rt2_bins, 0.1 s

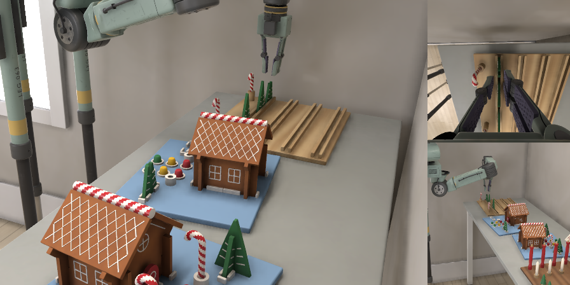R 646 292 121, 0 0 -100, 100 -1 0, 20. Base. Camera 1005 -1017 474, -34 85 -40, 92 39 3

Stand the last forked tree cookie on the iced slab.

0 128 129 124 128 128 128 213 128 128 128
